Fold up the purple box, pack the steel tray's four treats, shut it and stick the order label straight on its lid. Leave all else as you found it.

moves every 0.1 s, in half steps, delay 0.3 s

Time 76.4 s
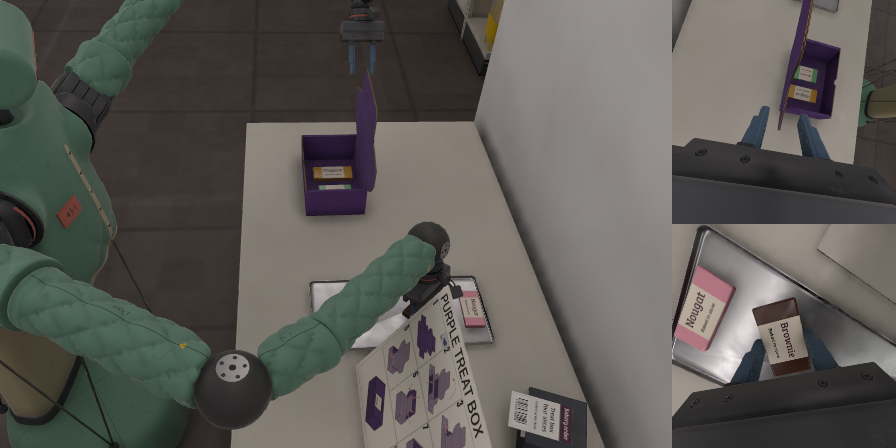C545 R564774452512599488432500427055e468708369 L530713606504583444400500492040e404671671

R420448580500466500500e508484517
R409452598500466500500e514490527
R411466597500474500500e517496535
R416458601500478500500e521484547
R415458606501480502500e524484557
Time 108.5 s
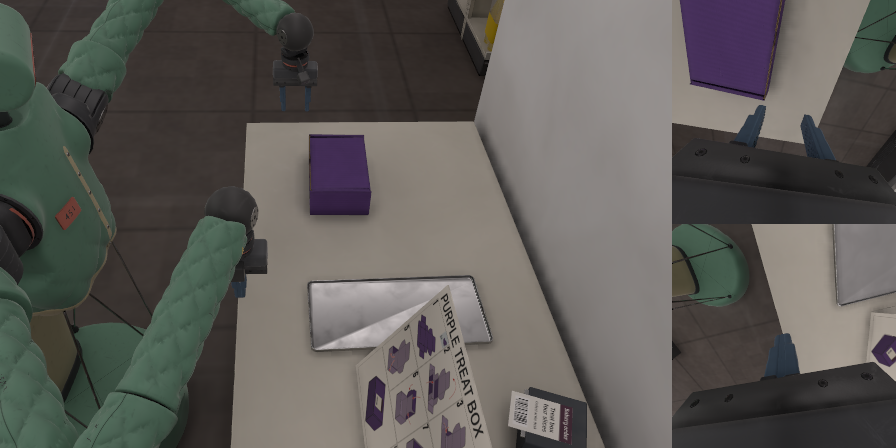C545 R465733434500600500600500505000e422702318 L486731587500600500400500496050e393666673

L497496502499500498500
L498496504
L499496506497500500500e503494498
L499496506496498498500e500494497
L498496507496498498500e496492498
L499496508496500498500e497496500
L500496510496500498500e497498500
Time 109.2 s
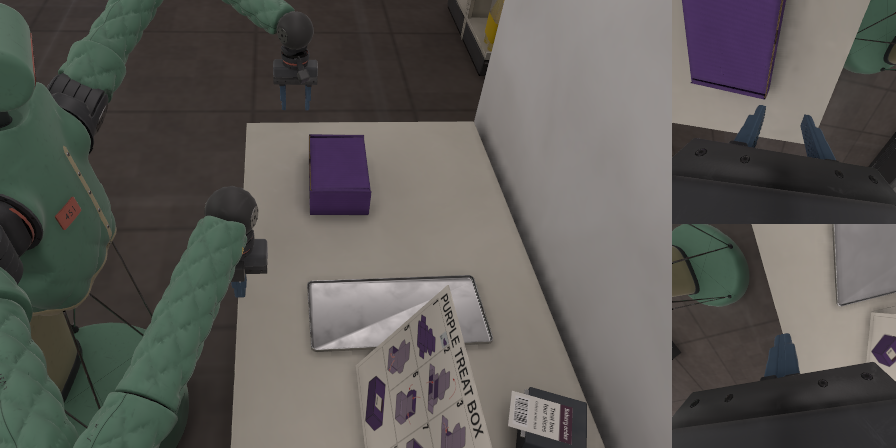C545 R465733434500600500600500505000e422702318 L486730589501600497400501495050e391667674

L500496510495498496500e494502502
L500496510495498496500e494502502
L501494512495500496500e492500503
L500496513495500496500e488500504
L501496514494500495500e488504504
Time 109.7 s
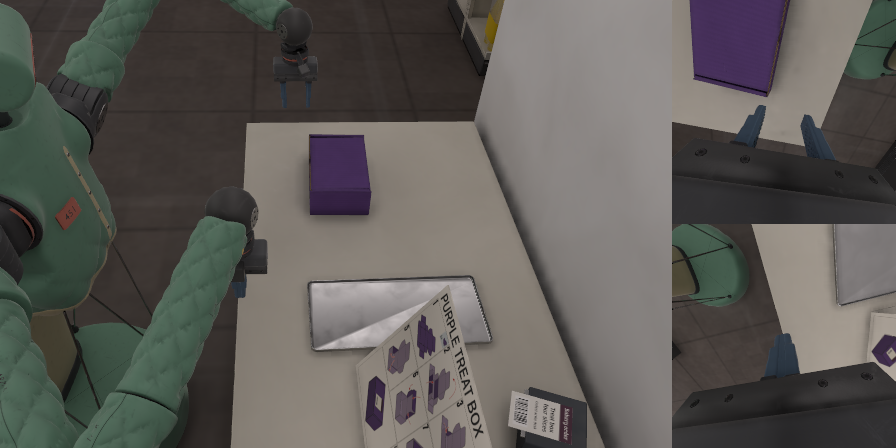C545 R465733434500600500600500505000e422702318 L486730592503600493400503494050e387669676

L501496514494498495500e488506504
L503496513492498496500e489508506
L501498512491500495500e488508504
R499498498 L503498513491500495500e486506505
L503498513491500495500e488506504
